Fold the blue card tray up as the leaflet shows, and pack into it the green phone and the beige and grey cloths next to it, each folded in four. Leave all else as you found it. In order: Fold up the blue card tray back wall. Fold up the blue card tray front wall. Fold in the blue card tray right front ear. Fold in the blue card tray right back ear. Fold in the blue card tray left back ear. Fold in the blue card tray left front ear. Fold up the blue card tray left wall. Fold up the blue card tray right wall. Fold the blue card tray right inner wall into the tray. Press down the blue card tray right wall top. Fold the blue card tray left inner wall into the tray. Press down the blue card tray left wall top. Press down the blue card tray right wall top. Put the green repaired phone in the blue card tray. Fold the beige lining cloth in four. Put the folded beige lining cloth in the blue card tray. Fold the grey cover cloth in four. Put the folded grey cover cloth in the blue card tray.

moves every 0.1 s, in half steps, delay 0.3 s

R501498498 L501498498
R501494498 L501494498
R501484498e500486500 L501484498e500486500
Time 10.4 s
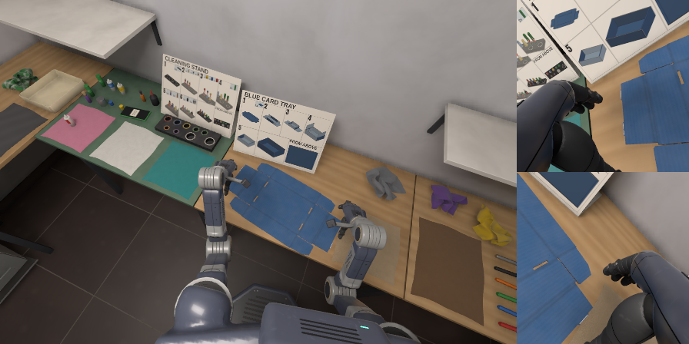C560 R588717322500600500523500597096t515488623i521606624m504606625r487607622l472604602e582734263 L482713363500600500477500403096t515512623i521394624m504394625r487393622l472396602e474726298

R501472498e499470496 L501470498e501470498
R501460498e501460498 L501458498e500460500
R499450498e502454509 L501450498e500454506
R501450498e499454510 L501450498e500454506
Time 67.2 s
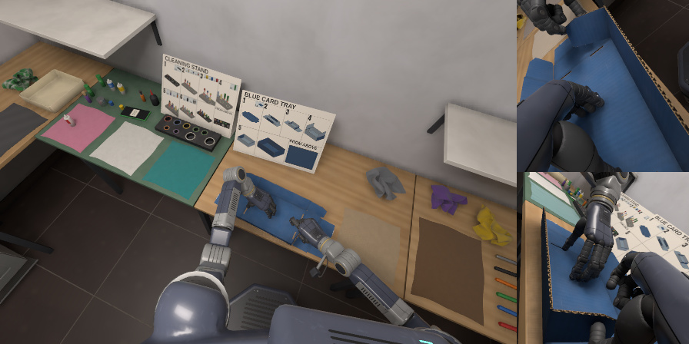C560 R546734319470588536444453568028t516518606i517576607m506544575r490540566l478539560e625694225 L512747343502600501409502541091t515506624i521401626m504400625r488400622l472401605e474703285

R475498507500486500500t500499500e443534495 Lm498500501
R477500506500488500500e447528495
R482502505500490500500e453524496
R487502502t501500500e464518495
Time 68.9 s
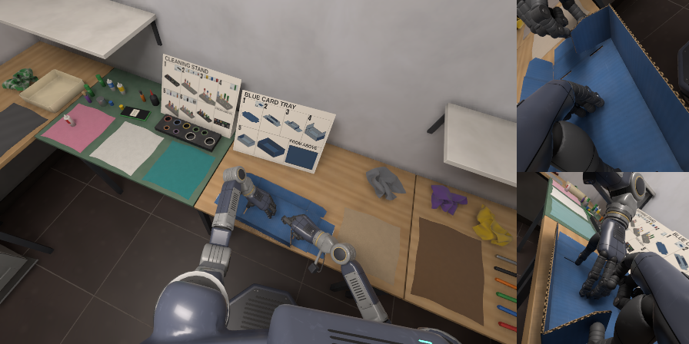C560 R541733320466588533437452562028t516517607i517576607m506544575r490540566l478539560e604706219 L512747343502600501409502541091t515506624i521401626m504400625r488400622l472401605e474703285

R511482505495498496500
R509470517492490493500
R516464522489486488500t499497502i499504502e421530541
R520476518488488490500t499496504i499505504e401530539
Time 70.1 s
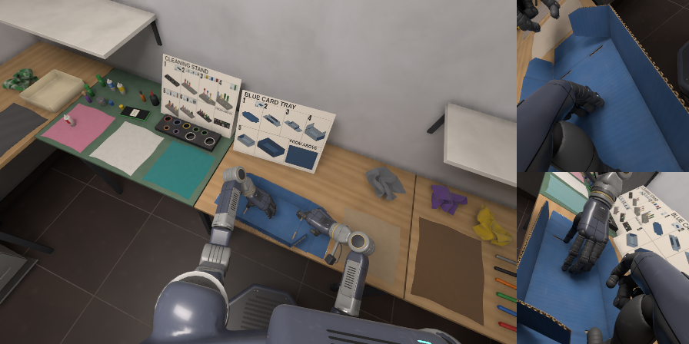C560 R558727323478595523432469567037t515512612i515583615m506544575r490540566l478539560e560709231 L512747343502600501409502541091t515506624i521401626m504400625r488400622l472401605e474703285

R593498532488494486500t501497502i500506502
R585502536488494486500t503488501i500513502
R577508544486494485500t501487499i500512499 Lt499493502m499502503
R565520555486494483500t499488498i500510498 Lt499492502
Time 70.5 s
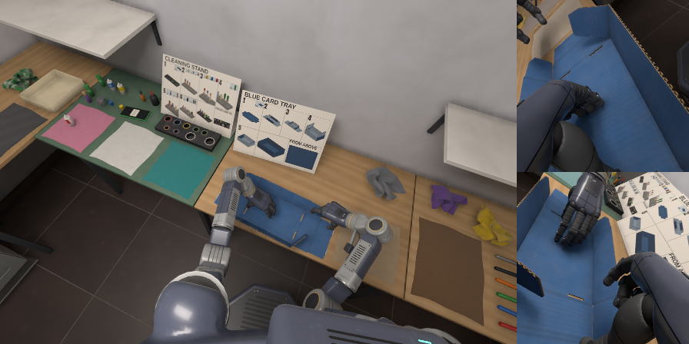C560 R577726328486598513427481565053t515501624i515593625m506544575r490540566l478539560e557702255 L512747343502600501409502541091t515506624i521401626m504400625r488400622l472401605e474703285

R548534554488494484500i500504499
R522546530493496489500 Lt499492501m499502502
R502550507497498495500
R493544494
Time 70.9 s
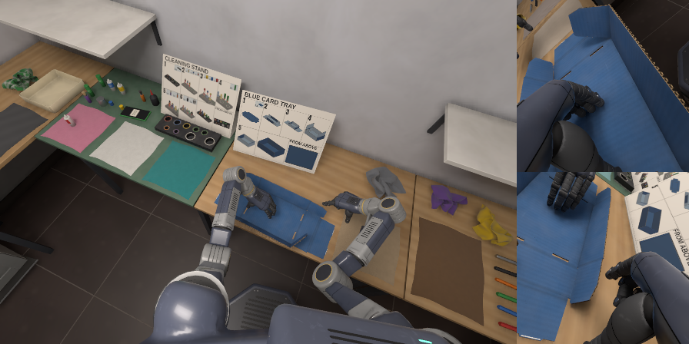C560 R592730339497600502422497562071t516489623i515605624m506544575r490540566l478539560e566695271 L512747343502600500409502541090t515505625i521401626m504400626r488400622l472401605e474703285

R489530486 L499532496
R489510480e485510481
R489494476
R485490474
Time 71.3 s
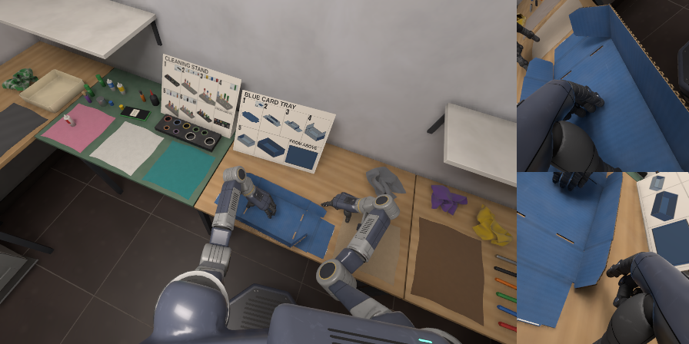C560 R591739338499600501421499562072t515488623i515606624m506544575r490540566l478539560e567697268 L512747343502600500409502541090t515506625i521401626m504400625r488400622l472401605e474703285

R483492474
R478492475i501500500 Lt499493501
R473492477498500499500 Lm498503502
R472492483
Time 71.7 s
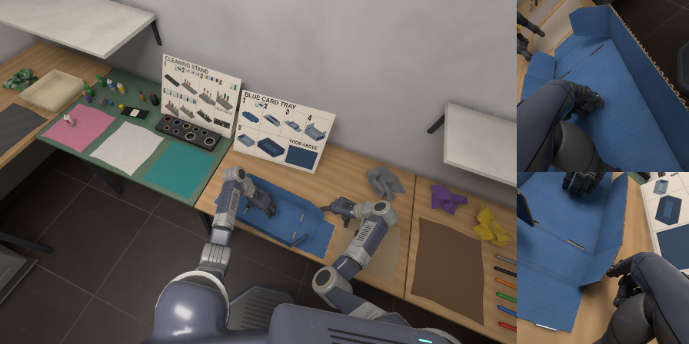C560 R589738333500600501421499562072t515488623i515606624m506544575r490540566l478539560e564699265 L512747343502600500409502541090t515506625i521401626m504400625r488400622l472401605e474702285

R470492489 Lt498493501
R468492495i501501500
R467494498
R467494507 Lt498492501
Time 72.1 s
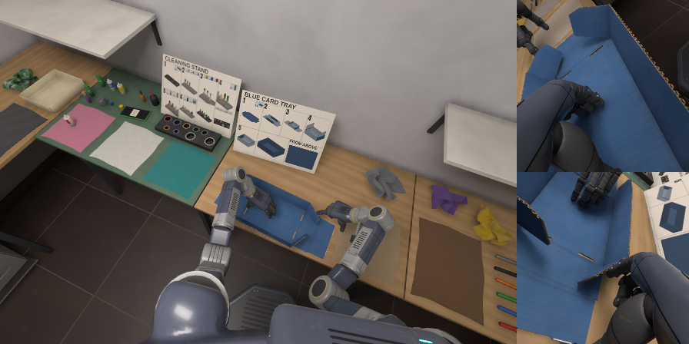C560 R582736328500600500422500562072t515488623i515605624m506544575r490540566l478539560e561702257 L512747343502600500409502541091t515506624i521401626m504400625r488400622l472401605e474702285

R469494512
R473496515i501502499
R474498517 Lt499491501
R477500520e487492509
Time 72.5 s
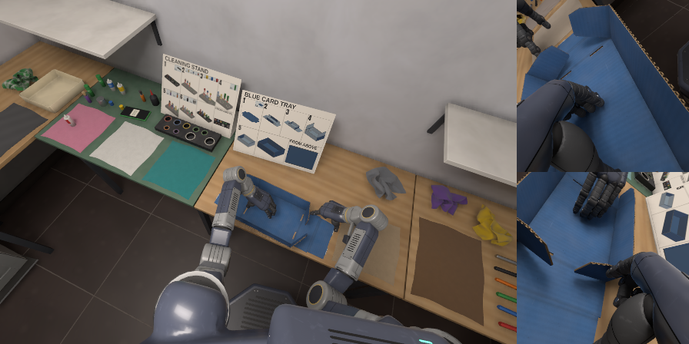C560 R575734329500600500422500562072t515488623i515604624m506544575r490540566l478539560e559703255 L512747343502600500409502541091t515506624i521401626m504400625r488400622l472401605e474702285

R482502520i500505498e486492511 Lt499491502
R487502517i500507497 Lt499490502
R489500516i500508497 Lt499489502
R493500510i500508497 Lm498504502
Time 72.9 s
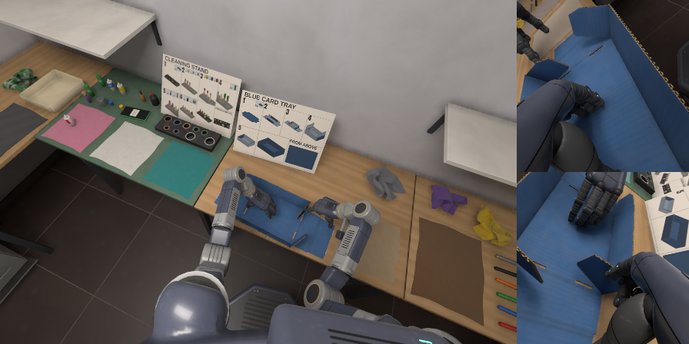C560 R571734332500600500422500562070t515488623i516601625m506544575r490540566l478539560e557702256 L512747343502600500409502541091t515506624i521401626m504400625r488400622l472401605e474702285

R496500507i500508497
hold
hold
hold
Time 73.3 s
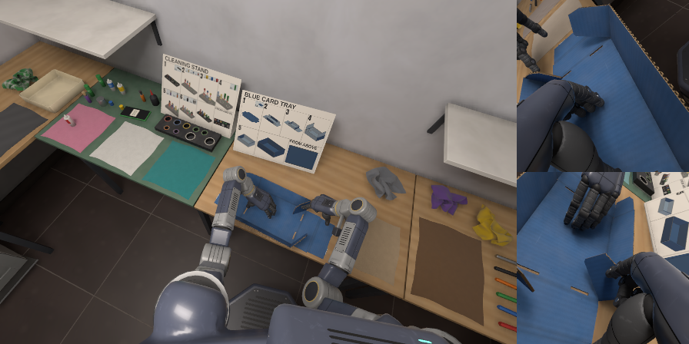C560 R569734334500600500421500562072t515488623i516605624m506544575r490540566l478539560e556701258 L512747343502600501409502541090t515505624i521401626m504400625r488400622l472401605e474703285

Ri500501499
Ri499500500
hold
Ri499501499
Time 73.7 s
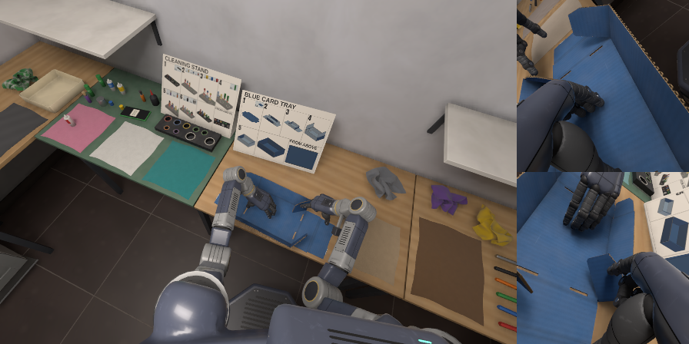C560 R569734335500600500421500562074t515488623i516609622m506544575r490540566l478539560e556701258 L512747343502600501409502541090t515506624i521401626m504400625r488400622l472401605e474703285

Ri500500499
Ri500499500 Lt500489502
Lm499505503
hold
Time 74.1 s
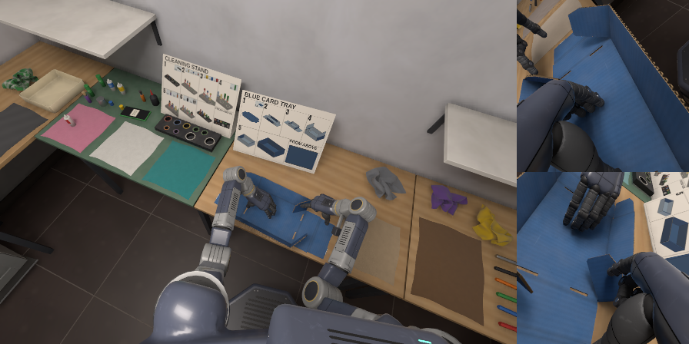C560 R569733335500600500421500562073t515488623i515607623m506544575r490540566l478539560e556701258 L512747343502600501409502541090t515506624i521401626m504400625r488400622l472401605e474703285

Ri500499500
Ri500499500 Lm499505502
R502502499i500497501 L499526496t500490501
R508500494i500496501 L499514496m499506502
R516498488i500495502 L499492496
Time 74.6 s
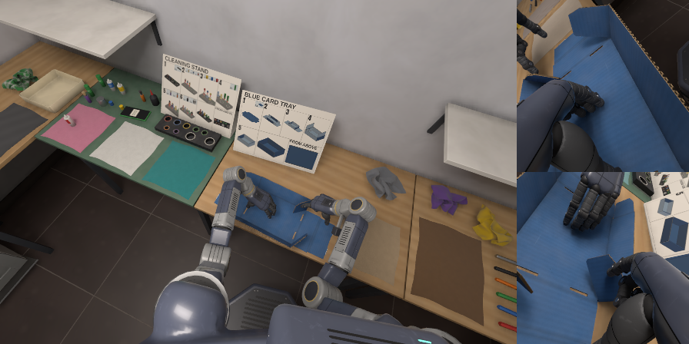C560 R569733335500600500421500562072t515488623i515606623m506544575r490540566l478539560e556701258 L512747343502600501409502541090t515505625i521401626m504400625r488400622l472401605e474703285

R525498480i500495502 L500466494t500493501
R525490478i500498501 L499434498501500502500t500502500m500502500
R517476486i500503499 L496414501t500508499m501497498
R511468493i500506498 L487414509t500509499m501496498
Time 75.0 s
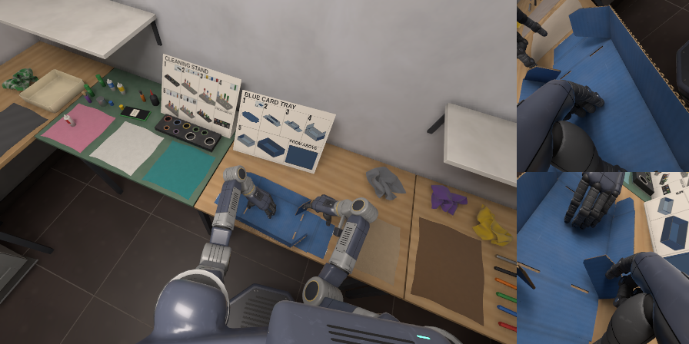C560 R571734333500600500422500562070t515488623i515601625m506544575r490540566l478539560e557702257 L512745343501600499409501541079t515497626i521401626m503404627r488400622l472401605e474703285

R507464498 L472428523m501496499
R496468499500498500500t500501501 L462448537500498500500i500499500
R482482499500494500500i500501500 L459476540500494500500t500501500
R461492497500490500500t500503501i500498501 L456496543500490500500t500502500i500498500m500498500r500498500l500498499
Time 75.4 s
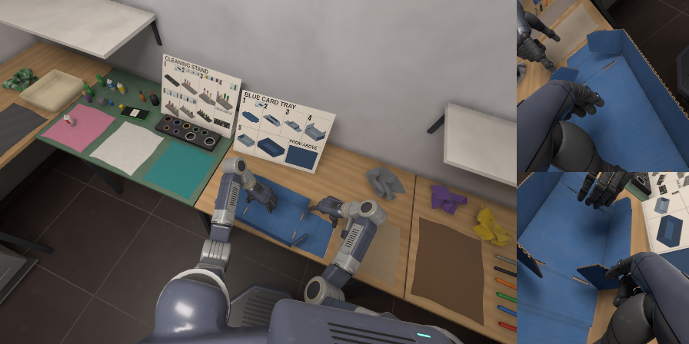C560 R575729331500600500421500562070t515488623i515602624m506544575r490540566l478539560e558701258 L511730344500600500409500541086t515503625i521401626m504403626r488400622l472401605e474701288

R440496492500490500500i500498501e479500485 L451500552500488500500
R423498491500490500500t500504501i500496501e475502478 L449498560500488500500t500503499i500498499m500496499r500496500l500497498
R412500492500490500500e476502474 L448498568500488500500i500498500m500497500
R406500493500490500500t500503501i500497501e478502475 L449498572501488502500t500504499i500497499m500496500r500496500l499497498
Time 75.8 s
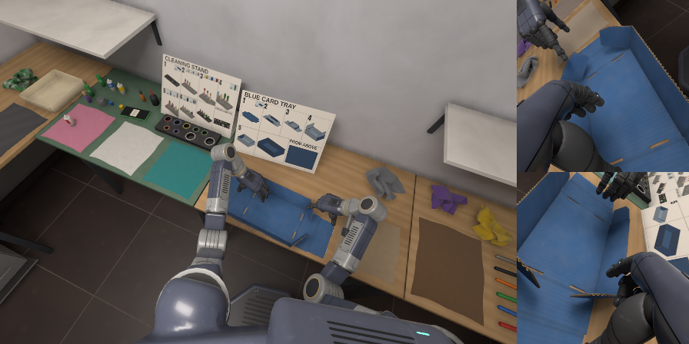C560 R570724331500600500419499558071t515489623i515605624m506544575r490540566l478539560e557700259 L501723353500600500407500537092t515506625i521399625m504400626r488400622l472401605e471695296

R405500490500490500500e478502477 L453498572502490501500l499496498
R409500489499492502500e479500479 L461498561502492501500t500503499i500498499m500498500r500497500l499495497
R416502489501494502500e483500480 L472498544502494501500r500499500
R422512489502496501500e485502479 L484500526502496501500
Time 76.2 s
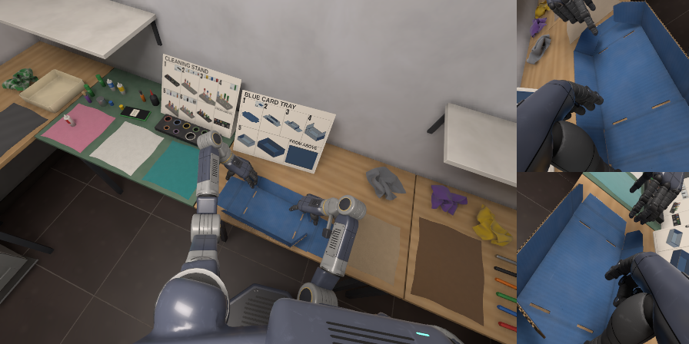C560 R549724329500600500414500551065t515493624i515601625m506544575r490540566l478539560e550701252 L488723370500600499404500527096t515510624i521396625m504395626r488395622l473400605e465681309

R428526489500498500500e490502478 L493500508i500499500
R438538490
R459548490
R477554487
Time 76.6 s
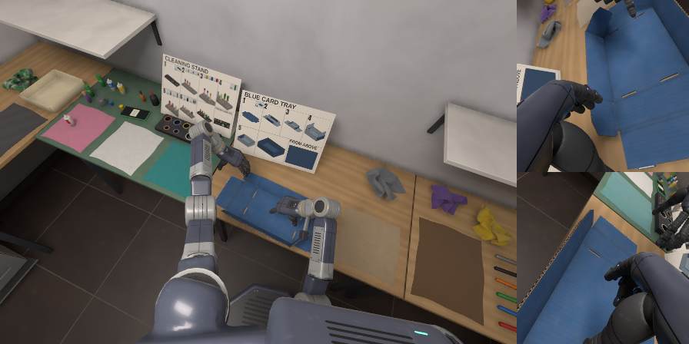C560 R530726328500600500412500548063t515494625i515600626m506544575r490540566l478539560e547701247 L483723380500600500403500523096t515512623i521395624m504394625r488393622l473399604e464672315

R488558486
R491554487
R496542493
R500526494
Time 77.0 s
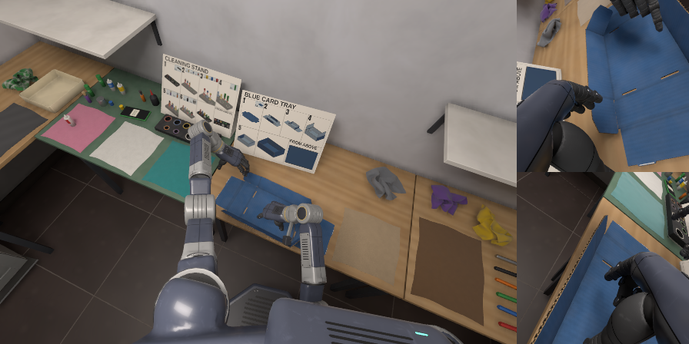C560 R522736326500600500412500548063t515494625i515600626m506544575r490540566l478539560e548703243 L483723380500600500403500523096t515512623i521394624m504394625r488393622l473399604e464672314

R498510493
R497502489
R495500482500498500500
R494498477
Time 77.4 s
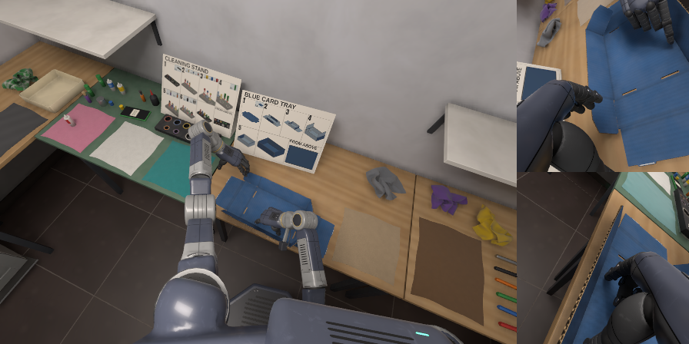C560 R520746324500600500412500548063t515494625i515600626m506544575r490540566l478539560e551705239 L483723380500600500403500523096t515512623i521394624m504394625r488393622l473399604e464672314

R491498474500496500500
R491500474500496500500t500503501i500497501m500500499e505504485
R492500472500496500500t500510502i500490502m501500497r500500498l501500498e505504483
R494500471500496500500t500516503i500483503r500500497
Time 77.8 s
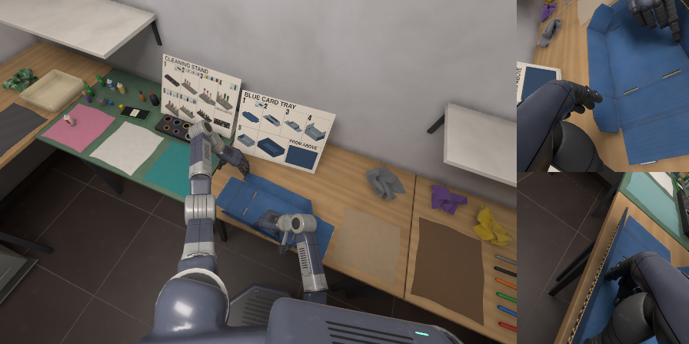C560 R519746320500600500411500546063t515494625i515600626m506544575r490540566l478539560e554707236 L483723380500600500403500523096t515512623i521394624m504394625r488393622l473399604e464672314

R494500471500494500500t501522502i501478502m500500497l501500497
R494498473t501516501i501485501m500500497r500500497l501500497
R495500474499496502500t501509500m500500497r500500497
R496500478t500500499i500501500m500500497r500500497l501500498
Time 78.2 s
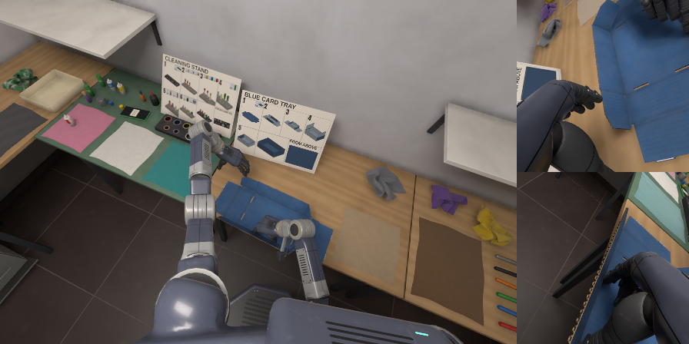C560 R517746315500600500410500543046t515505627i515588628m507544572r490540564l479539558e556708232 L483723380500600500403500523096t515512623i521394624m504394625r488393622l473399604e464672314

R499500483500498500500t500494499i500505499m500500497r500500497l500500498
R499500489500498500500t500490499i500509499m500500497l500500498
Rt500479498i500522497m500500506r500500504l500500504
Rt500482498i500521497
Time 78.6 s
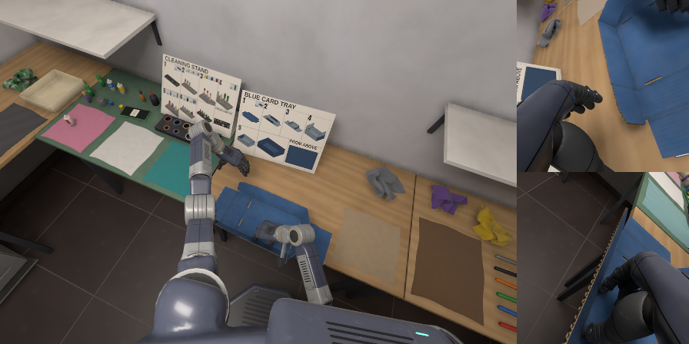C560 R516746310499600500409499541029t515517627i516577629m506544569r490540561l479539555e559709230 L483723379500600500403500523096t515512623i521394624m504394625r488393622l473399604e464672315

Rr500501504l500500504
Ri500504499r500501503l500500502
Ri500499500m500500501
Rl500500501
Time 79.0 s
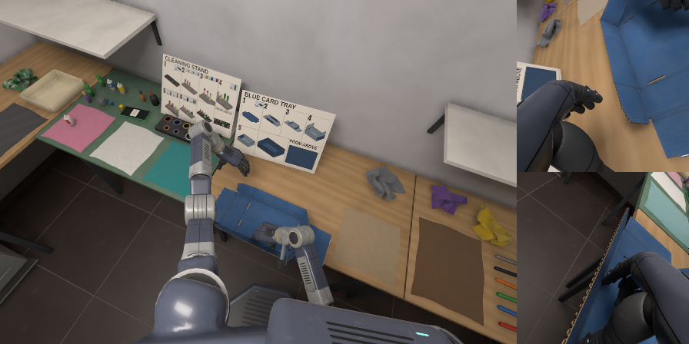C560 R515746309499600500409499540057t515498626i515597626m506544572r490539563l479539557e560709229 L483723380500600500403500523096t515512623i521394624m504394625r488393622l473398604e464672315

R504496495
L503496497
hold
hold
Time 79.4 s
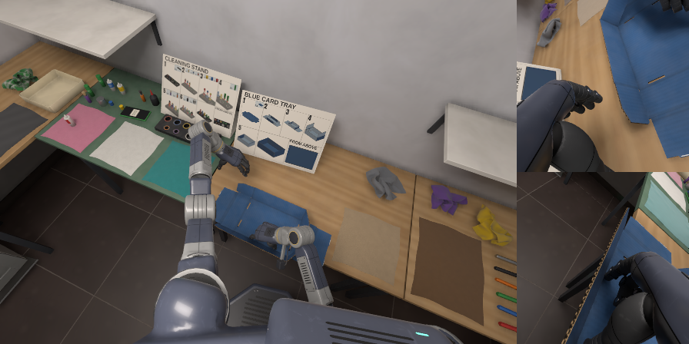C560 R515746309499600500409499540063t515494625i515599625m506544574r491540566l479539559e560709229 L483723380500600500403500523096t515512623i521394624m504394625r488393622l473398604e464672315

hold
hold
R501498496
L501498496
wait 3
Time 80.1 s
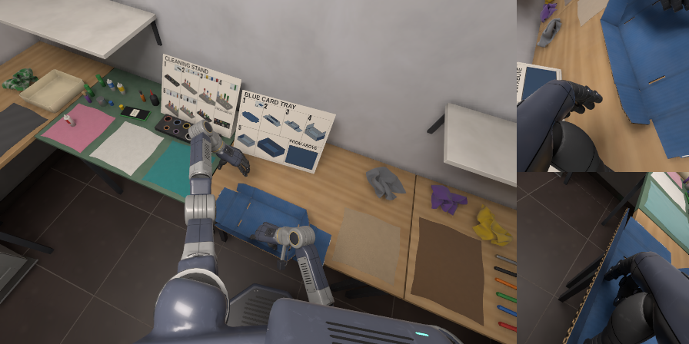C560 R516745309499600500409499540063t515494625i515599625m506544574r490540566l479539560e561709229 L483723380500600500403500523096t515512623i521394624m504394625r488393622l473398603e464672315

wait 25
Li499500500m500509500r500503501
Li497500500m500539491r500524499l501511505
Li495500500m501557468r501558481l504542503
Li495501500m502549452r502560455l507562480
Lm502524460r502539450l505550455
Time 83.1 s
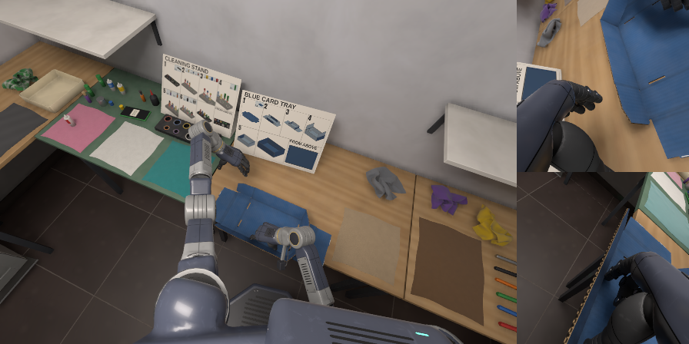C560 R516745309499600500409499540063t515494625i515599625m506544574r490540566l479539560e561709229 L483723379500600500403500523096t515512623i521394624m504400626r488395622l472397603e464672314

Ll502522456
Lm500501493l500502477
Lr501500498l500498493
Lr501500498l500499497
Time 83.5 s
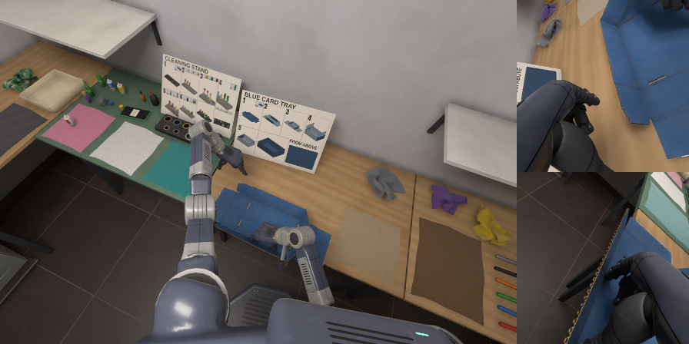C560 R516745309499600500409499540063t515494625i515599625m506544574r490540566l479539560e561709229 L483723379500600500403500523072t515512623i515395624m506456577r490460573l479463569e464672314

R502500499t500502500i500498500 L501500496l500499497
R505496504500504500500t500504501i500493501m500500499r500500499 L501502496r500499496l501500498
R512494508500508500500t500501499i500496500m500499500r499500500 L502506499
R519490514500510500500t500502499 L502514499500502500500
R525490520500514500500i500498499m500500501 L503520497
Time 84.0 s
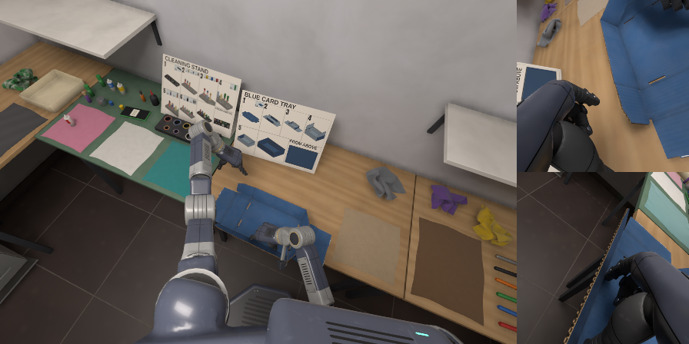C560 R516745309499600500409499541061t515495625i515598625m506544574r490540566l479539560e561709229 L483723379500600500403500523072t515512623i515395624m506457574r490460569l478461561e464673314

R533492529500512500500t500504500 L503524497
R538496532502506501500t500508501i500492501m500500499r500500499 L501526498500502500500
R540498535t500504500i500498500m500500499r501500500 L501526498
R540500535t500506500i500492500r500500499l500500499e471488533 L501526496
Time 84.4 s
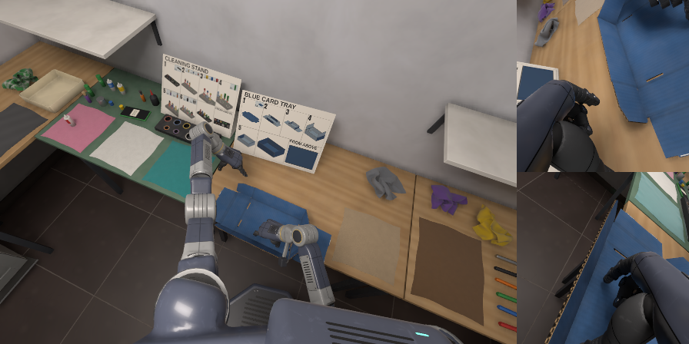C560 R520744313499600500413500549055t515498624i515593625m506543574r490540566l479539560e559709231 L483727379500600500403500524072t515512623i515395624m506457574r490459566l479461560e464671315

R537502530t500512500i500486498m500500497r500500497l500500498 L500526494
R529506523t500501499i500501499m500500501r500500501l501500500 L498524491
R519512514t498497499m500500501r500500501l501500501 L500522487
R509518505r500500502 L500520487
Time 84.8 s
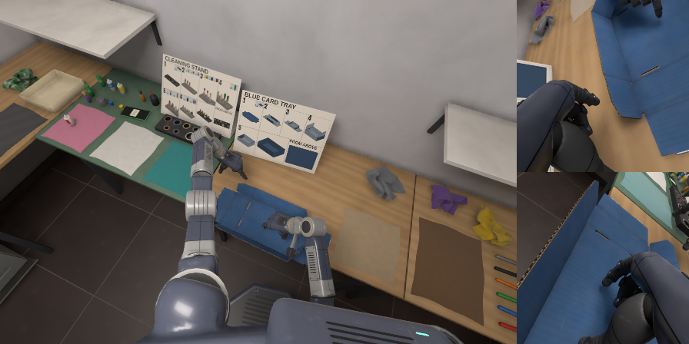C560 R529744321499600500413499550045t515505625i515586625m506543574r490540565l478539559e554707237 L483734380500600499403500525072t515512623i515395624m506457574r490459566l479461560e465669317

R502520501t499497499 L501516490
R501518498 L499510489
R503516497t498501500 L493498483
R503516497 L487488475
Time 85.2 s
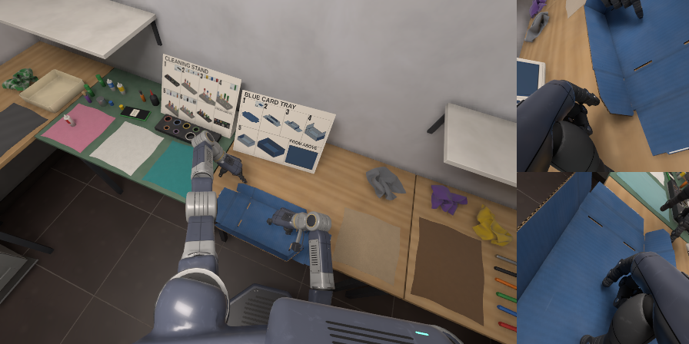C560 R532747324499600500413499550047t514504624i515589624m506543574r490540566l479539560e554706239 L482739378500600500403500525072t515512623i515395624m506457574r490459566l479461560e465670316

Rt499502500 L486486469
Ri499501500 L487486467
R503516497500500500500 L491488466
L496490465i501499500
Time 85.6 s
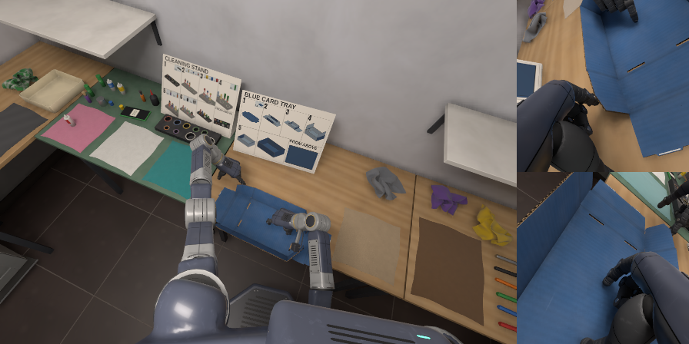C560 R532747324500600501413499550048t514503623i515589624m506543574r490540566l479539560e554706239 L480738374500600500403500525072t515512623i515395624m506457574r490459566l479461560e463680310

L502490465
Rt499503500 L507490464
L512490468
L517490472
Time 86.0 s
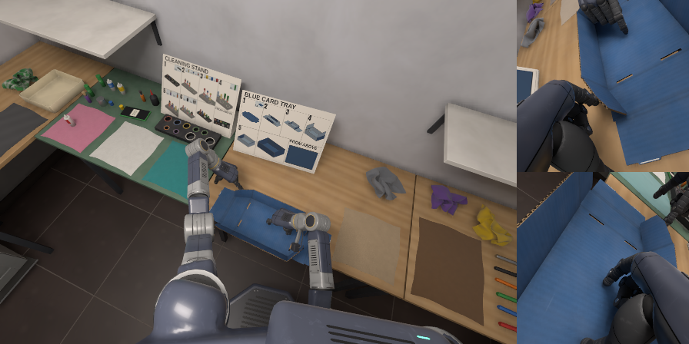C560 R532747324500600501413499550048t514503623i515589624m506543574r490540566l479539560e554706239 L478736368500600500403500525072t515512623i515395624m506457574r490460566l479461560e462686304

L523492478
L527492481
Rt499504500 L528492483i501498499
Rt498504500i499502500 L531494486
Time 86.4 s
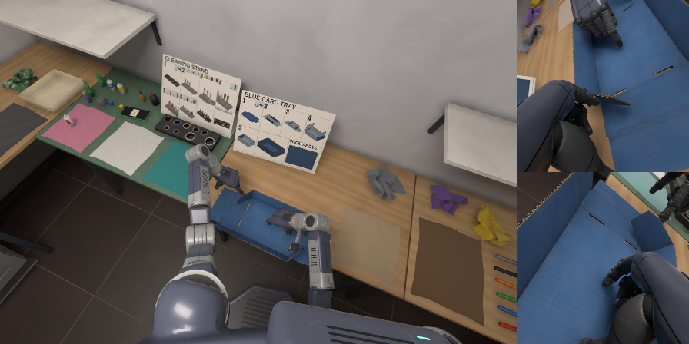C560 R532747324500600501413500550048t514503623i515589624m506543574r490540566l479539560e554706239 L481734361500600500403500525071t515512623i515395624m506457574r490459566l479461560e463693298

Rt497505499 L530498490
L527500494i500495498
L524500497i500493498
L519500499
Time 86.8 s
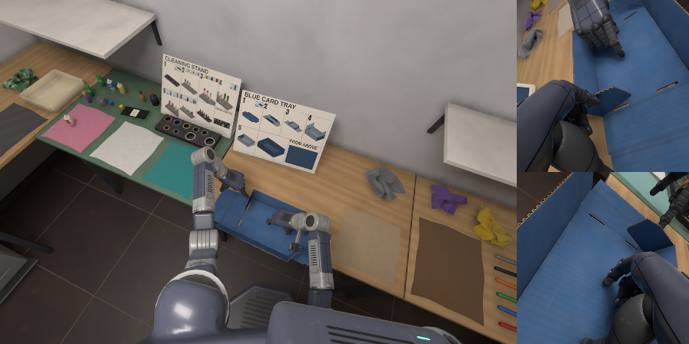C560 R532747324500600501413500550048t514503623i515589624m506543574r490540566l479539560e554706239 L487733357500600500403500525070t515512623i516398625m506457574r490459566l479461560e466696295

Rt498504500 L512500502i500493497
L508502500
hold
Ri500500499
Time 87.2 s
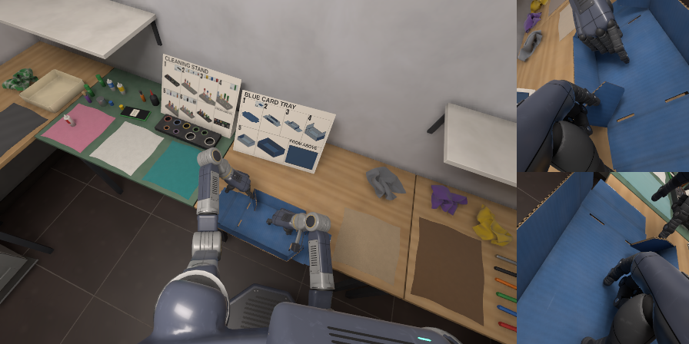C560 R532747324500600501413500550048t513504623i515590624m506543574r490540566l479539560e554706239 L492733356500600500403500525072t515512623i516394623m506457574r490460566l479461560e468696294

Ri500501500 Li499499500
Ri500501500 Li499500500
Ri500500501 Li499501500
hold
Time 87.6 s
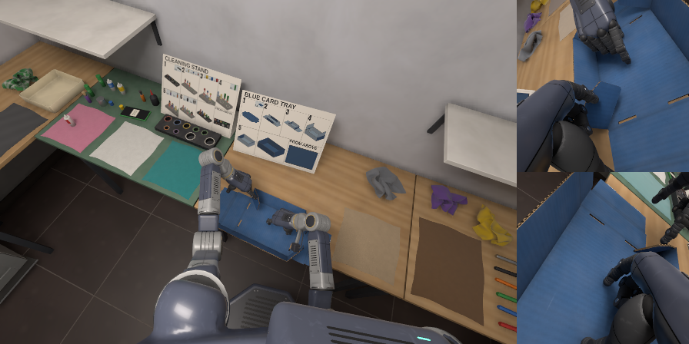C560 R532747324500600501413500550048t513504623i515590624m506543574r490540566l479539560e554706239 L493733356500600500403500525073t515512623i516392622m506457574r490459566l479461560e468696294

L499500502i500501500
L499502504
Li500501500
Li500502501
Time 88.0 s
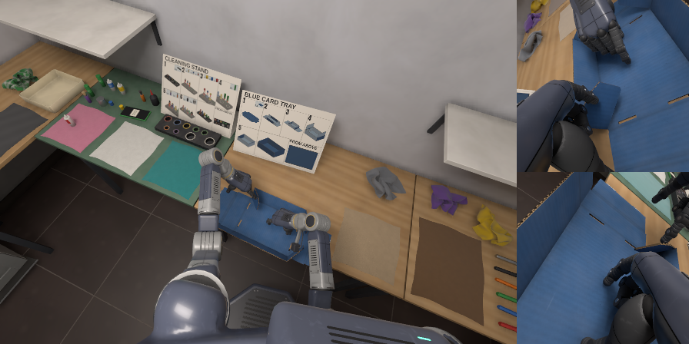C560 R532747324500600501414499550048t513504623i515590624m506543574r490540566l479539560e554706239 L493733356500600500403500525073t515512623i515393623m506457574r490459566l479461560e468696294

Li500504501
Li500505502
Li500505502
Li501505501
